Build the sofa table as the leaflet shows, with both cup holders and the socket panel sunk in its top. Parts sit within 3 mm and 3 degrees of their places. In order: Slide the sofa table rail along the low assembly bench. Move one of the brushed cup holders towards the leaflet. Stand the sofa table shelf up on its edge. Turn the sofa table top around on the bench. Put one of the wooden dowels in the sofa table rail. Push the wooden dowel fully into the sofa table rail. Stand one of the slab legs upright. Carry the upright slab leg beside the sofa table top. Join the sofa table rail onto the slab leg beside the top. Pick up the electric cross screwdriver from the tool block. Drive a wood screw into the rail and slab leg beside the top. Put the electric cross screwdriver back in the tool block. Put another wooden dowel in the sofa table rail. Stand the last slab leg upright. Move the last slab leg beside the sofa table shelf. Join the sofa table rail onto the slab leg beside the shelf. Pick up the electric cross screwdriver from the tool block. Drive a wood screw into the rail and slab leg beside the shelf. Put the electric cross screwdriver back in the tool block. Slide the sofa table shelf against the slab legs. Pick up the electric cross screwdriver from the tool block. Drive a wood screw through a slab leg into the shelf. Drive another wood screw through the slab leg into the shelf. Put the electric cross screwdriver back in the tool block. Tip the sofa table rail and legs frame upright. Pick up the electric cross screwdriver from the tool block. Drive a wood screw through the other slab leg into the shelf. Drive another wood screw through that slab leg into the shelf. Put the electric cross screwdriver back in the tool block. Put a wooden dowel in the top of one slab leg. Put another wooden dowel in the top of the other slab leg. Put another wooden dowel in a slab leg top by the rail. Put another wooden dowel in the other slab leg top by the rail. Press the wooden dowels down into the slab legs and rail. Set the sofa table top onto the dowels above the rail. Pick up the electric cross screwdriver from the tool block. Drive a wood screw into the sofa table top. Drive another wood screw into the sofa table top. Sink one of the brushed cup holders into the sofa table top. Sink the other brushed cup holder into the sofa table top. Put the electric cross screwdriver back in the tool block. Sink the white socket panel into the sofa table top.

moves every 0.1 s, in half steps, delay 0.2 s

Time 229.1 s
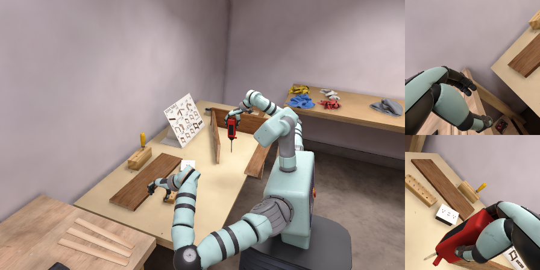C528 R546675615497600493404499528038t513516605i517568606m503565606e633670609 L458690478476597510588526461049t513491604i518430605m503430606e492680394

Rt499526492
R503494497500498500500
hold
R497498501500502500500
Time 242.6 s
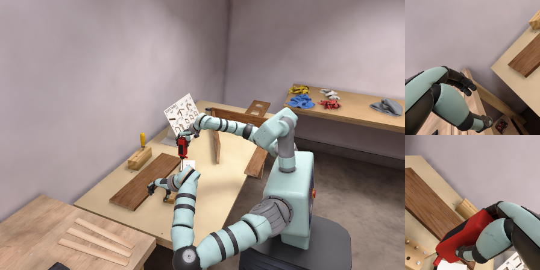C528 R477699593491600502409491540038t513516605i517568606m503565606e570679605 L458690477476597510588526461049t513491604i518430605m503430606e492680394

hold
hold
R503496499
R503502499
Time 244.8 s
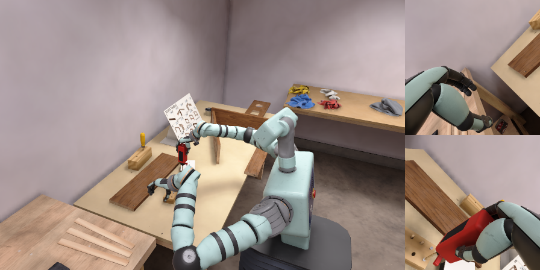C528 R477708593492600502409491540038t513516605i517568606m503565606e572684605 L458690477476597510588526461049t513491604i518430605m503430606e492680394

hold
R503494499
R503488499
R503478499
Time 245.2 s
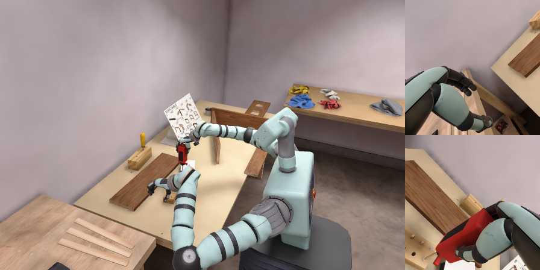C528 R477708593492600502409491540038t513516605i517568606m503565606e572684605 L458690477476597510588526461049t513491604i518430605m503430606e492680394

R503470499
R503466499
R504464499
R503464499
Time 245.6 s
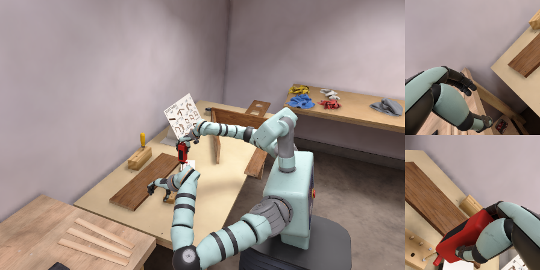C528 R477706593492600502409491540038t513516605i517568606m503565606e571683605 L458690478476597510588526461049t513491604i518430605m503430606e492680394

R503462499
R503456499
R503450499
R503458497
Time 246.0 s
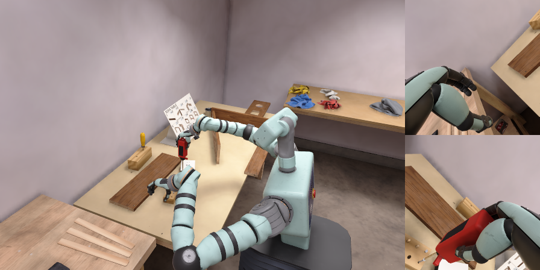C528 R477699593492600502409491540038t513516605i517568606m503565606e570679605 L458690478476597510588526461049t513491604i518430605m503430606e492680394

R503470499
R503482499
hold
hold
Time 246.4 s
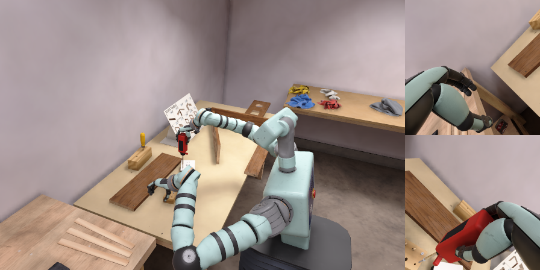C528 R477691593492600502409491540038t513516605i517568606m503565606e569675605 L458690477476597510588526461049t513491604i518430605m503430606e492680394

hold
B496499500
B489497500
B481494500
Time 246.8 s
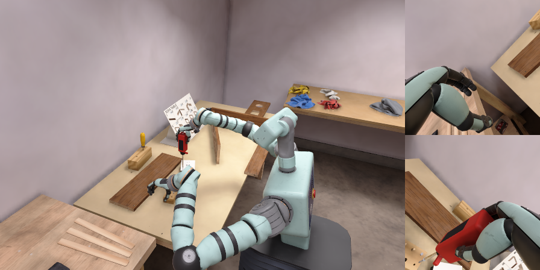C528 R477690593492600502409491540038t513516605i517568606m503565606e569675605 L458690478476597510588526461049t513491604i518430605m503430606e492680394

B473491500
B466489501
B459488501
B453486500
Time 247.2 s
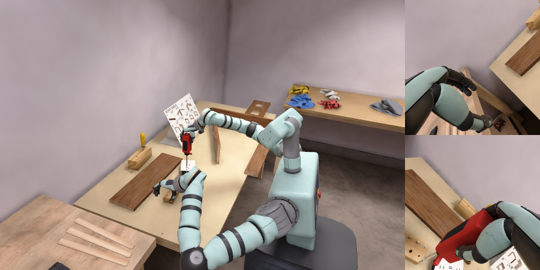C528 R485690591492600502409492540038t513516605i517568606m503565606e578674604 L466690476476597510588526461049t513491604i518430605m503430606e501680392

B448484500
B444482501
B440481501
B437481500
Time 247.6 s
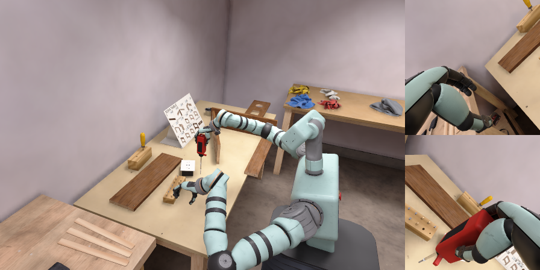C528 R506690589492600502409492540038t513516605i517568606m503565606e599674601 L488690474476597510588526461049t513491604i518430605m503430606e522680390

B435480500
B434480501
B434480501
B436480500
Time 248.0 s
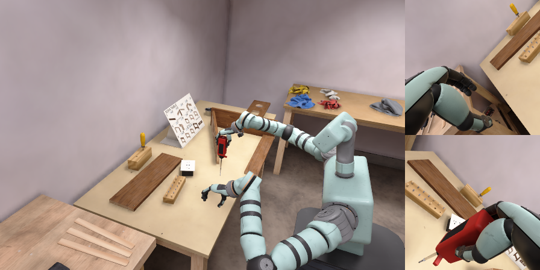C528 R536690586492600502408491539038t513516605i517568606m503565606e627674598 L517690470476597510588526461049t513491604i518430605m503430606e551680387

B438481500
B441482501
B445483501
R501494498 B450484501
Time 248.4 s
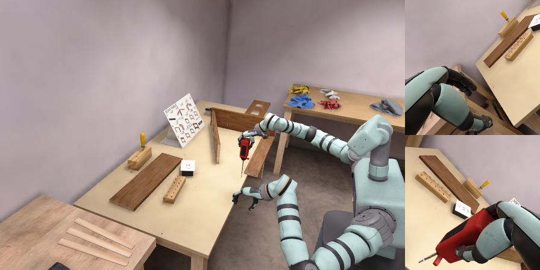C528 R566690582492600502408491539038t513516605i517568606m503565606e657675594 L547689467476597510589526462049t513491604i518430605m503430606e581680383

B455486500
B461488500
B469490500
B476493500
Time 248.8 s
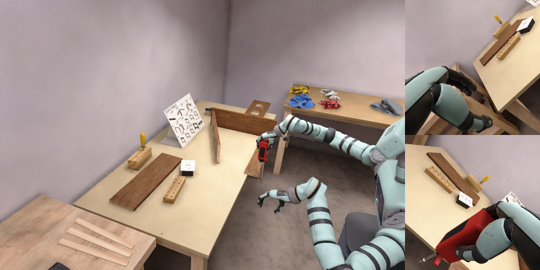C528 R587690580491600502408491539038t513516605i517568606m503565606e680675592 L569690464476597510589526462049t513491604i518430605m503430606e605680381

B483495500
B492497501
B498498501
B500494500
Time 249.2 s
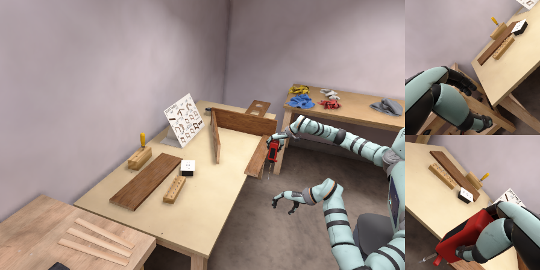C528 R601690578491600502408491539038t513516605i517568606m503565606e692675590 L583690463476597510589526462049t513491604i518430605m503430606e617680379

B501488500
B501481500
B500474500
B500468500
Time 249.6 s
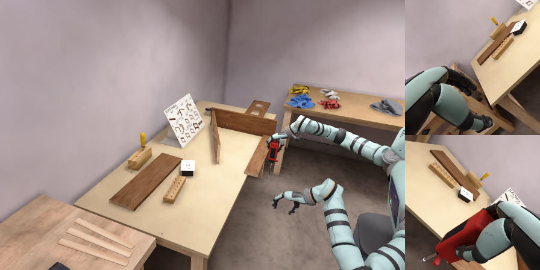C528 R601690580492600503408492539038t513516605i517568606m503565606e694675593 L583690464476597510589526462049t513491604i518430605m503430606e619680382

B500463500
B501457500
B501452500
B500447500
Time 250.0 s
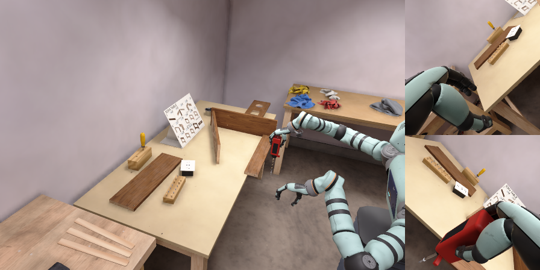C528 R608690593492600502408491539038t513516605i517568606m503565606e699674606 L590690478476597510589526462049t513491604i518430605m503430606e624680394

B500442500
B501439500
B501436500
B500434501
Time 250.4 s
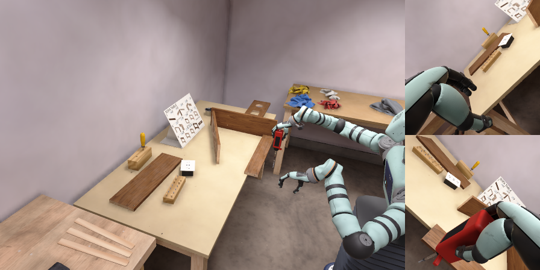C528 R615690611492600502408492539038t513516605i517568606m503565606e708674628 L597690496476597510589526462049t513491604i518430605m503430606e633680416

B500432501
B500430500
B500429500
B501429500
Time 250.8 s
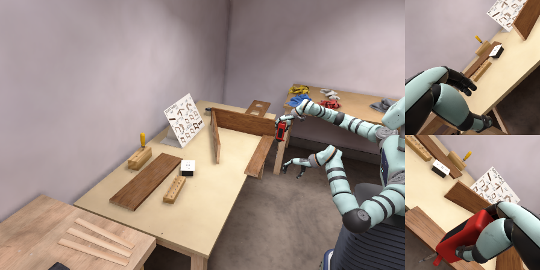C528 R628690642492600502408491539038t513516605i517568606m503565606e719674655 L610690526476597510589526462049t513491604i518430605m503430606e645680443

B501430500
B500431500
B500433500
B501436500
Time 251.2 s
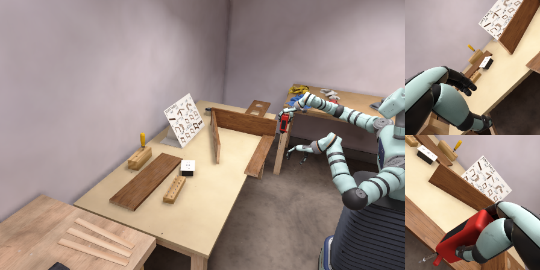C528 R640690671492600502408491539038t513516605i517568606m503565606e731674684 L622690556476597510589526462049t513491604i518430605m503430606e657680472

B501439501
B500441501
B500445500
B500450500
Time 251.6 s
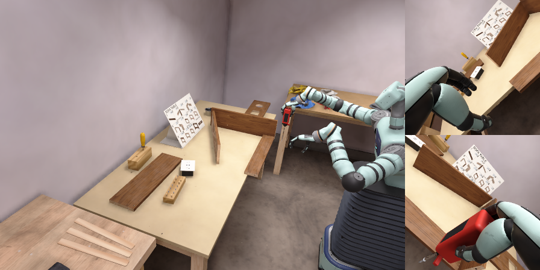C528 R651690698491600502408491539038t513516605i517568606m503565606e742674711 L634690583476597510589526462049t513491604i518430605m503430606e668680499

B500455500
B501461500
B501467500
B500473500
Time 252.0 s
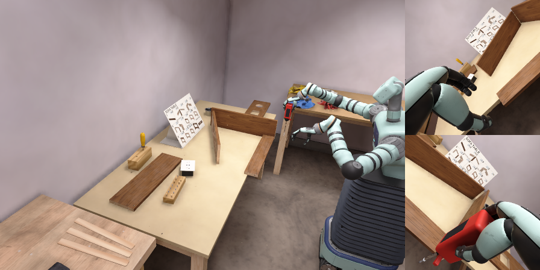C528 R660690720491600502408491539038t513516605i517568606m503565606e751674732 L643689604476597510589526462049t513491604i518430605m503430606e677680520

B500478500
B500485500
B500492500
B501497500
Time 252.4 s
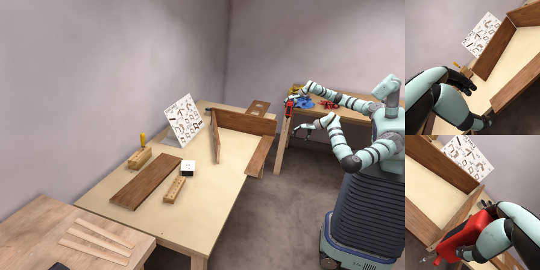C528 R665690731492600502408491539038t513516605i517568606m503565606e756674744 L647690616476597510589526462049t513491604i518430605m503430606e682680532

B507497500
B515494500
B524490500
B533487500
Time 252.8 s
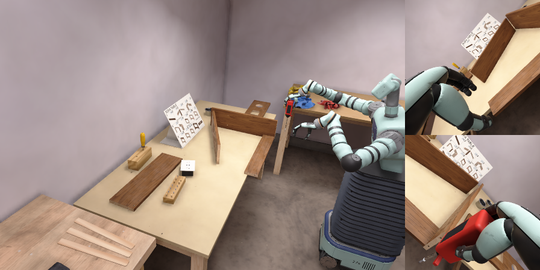C528 R665689733491600502408491539038t513516605i517568606m503565606e756674747 L648689618476596510589526462049t513491604i518430605m503430606e682680535

B540484500
Rt502525493i501497500m500485495 B546481500
B552479500
B556477500
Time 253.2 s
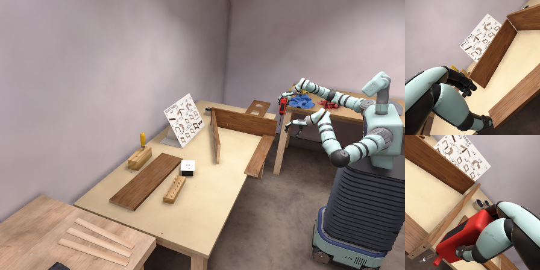C528 R654690745492600502408492539038t513516605i517568606m503565606e745675757 L636690629476597510589526462049t513491604i518430605m503430606e671680546

B558476500
B560475499
B560475499
Rt499525493i500498500 B557476500
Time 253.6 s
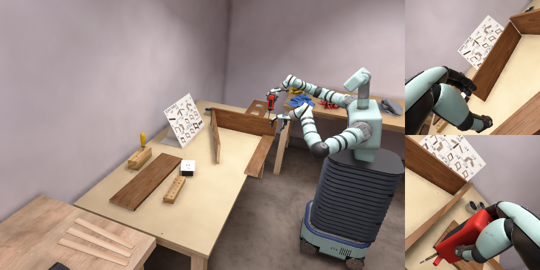C528 R635690763492600502408491539037t514516605i518567606m502564605e727675776 L618690648476597510589526462049t513491604i518430605m503430606e653680565

B555478500
B551479500
B545481500
B538484499
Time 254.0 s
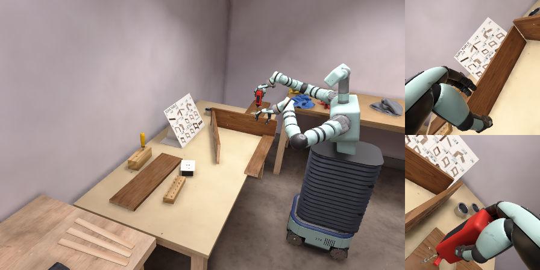C528 R616690784492600502408492539037t514516605i518567606m502564605e707674796 L598690668476597510589526462049t513491604i518430605m503430606e633680584

B530488499
B522491500
B514494500
hold
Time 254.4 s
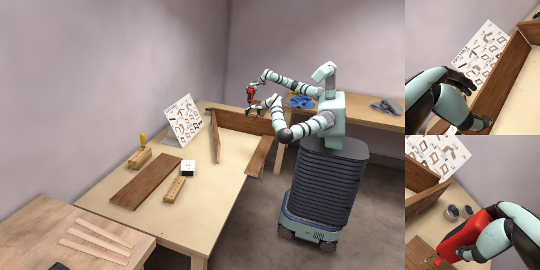C528 R602691798492600502408492539037t513516605i518567606m502564605e695674810 L585690682476597510589526462049t513491604i518430605m503430606e620680598

hold
hold
hold
hold
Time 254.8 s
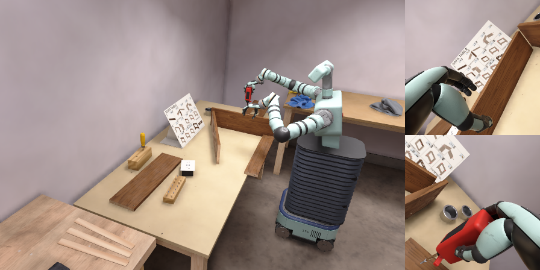C528 R600690800492600502408491539037t513516605i518567606m502564605e692674813 L582690685476597510589526462049t513491604i518430605m503430606e617680601

hold
hold
hold
hold
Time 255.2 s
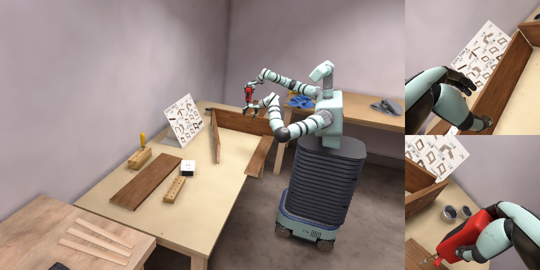C528 R600690800492600502408492539037t513516605i518567606m502564605e692675813 L582690685476597510589526462049t513491604i518430605m503430606e617680601

hold
B499499500
B495491500
B487477499
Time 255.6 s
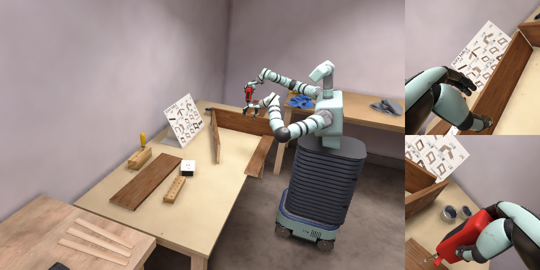C528 R600690800492600502408491539037t513516605i518567606m502564605e692674813 L582690684476597510589526462049t513491604i518430605m503430606e617680601

B480466499
B477460499
B477459499
B480466499
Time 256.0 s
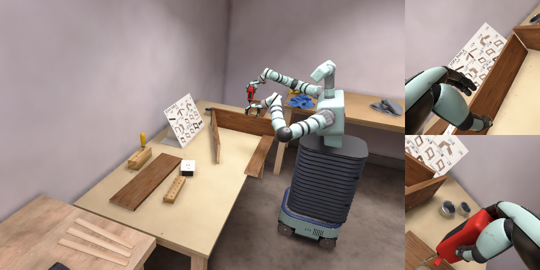C528 R608690805492600503408492539037t513516605i518567606m502564605e701674819 L590690690476597510589526462049t513491604i518430605m503430606e625680607

B487478499
hold
hold
hold
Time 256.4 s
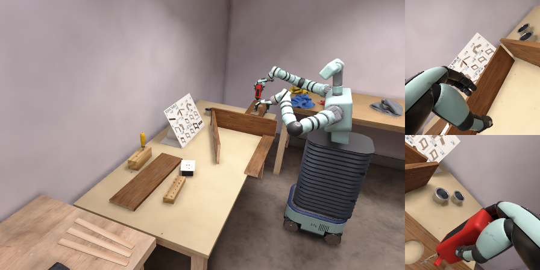C528 R624690818491600502409491539037t513516605i518567606m502564605e714675829 L606689703475596510588526461049t513491604i518430605m503430606e638680618

hold
Rt499525493i499498500m502485496
hold
hold
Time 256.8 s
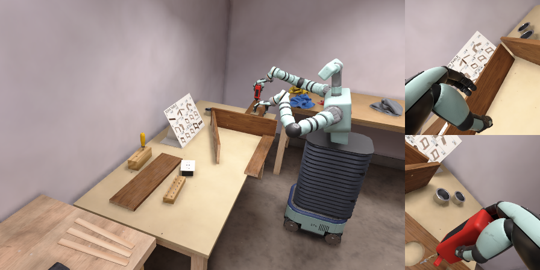C528 R622690816492600502408492539037t513516605i518567606m502564605e714675829 L603690701476597510589526462049t513491604i518430605m503430606e638680618

hold
hold
hold
R507496498497500501500 L507498498503498499500
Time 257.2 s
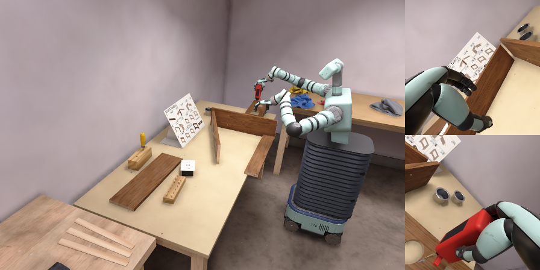C528 R623690817492600502408491539038t512516605i517567606m504565606e714675829 L604690702476597510589526461049t513491604i518430605m503430606e639680618

R511498497497498503500 L508502496506494496500
R514502496494498506500 L508508494507490490500
R516506497489498509500 L511512493511488487500
R519508494486496510500 L515518492516484482500
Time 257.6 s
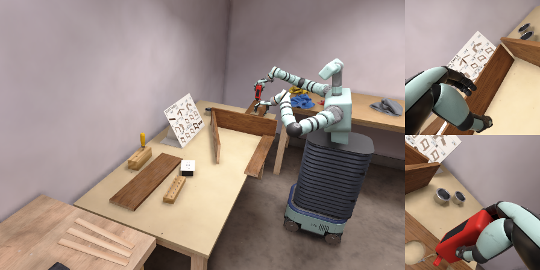C528 R623691817491600501408491539038t512516605i517567606m504565606e715675830 L605690701478597512590525464049t513491604i518430605m503430606e639680617

R523510493484496512500 L518522491519480479500
R525512493484496512500 L516522488518478478500
R527514494484494512500 L517522487518478476500
R526516492481494513500 L519524487520480477500
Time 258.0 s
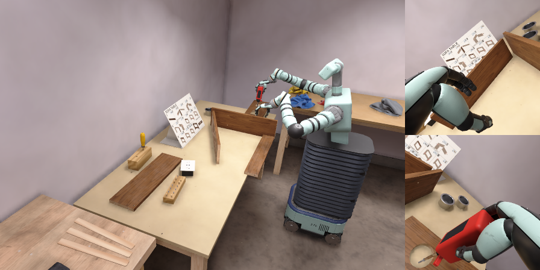C528 R626693815484598492408488538038t512516605i517567606m504565606e723679833 L607694700487597519595518475049t513491604i518430605m503430606e640681615

R525516493481496513500t502525493m500485495 L519524487520480477500
R525516493481496513500 L516524488520478477500
R526516492484494512500 L518524489518478478500
R526518492484494512500 L519524487518480478500
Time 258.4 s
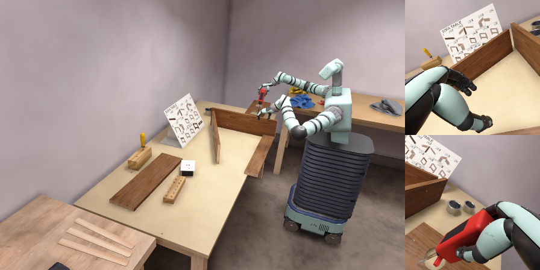C528 R632698813474594477408484536038t512516605i517567606m504565606e733685835 L612701698501594535600500495049t513491604i518430605m503430606e644682610

R523518493481496513500 L519524487520480477500e519518481
R524520491481494513500 L519526487520478477500
R524520491481494513500 L517526487520478477500
R526520492484496512500 L517524487520478477500
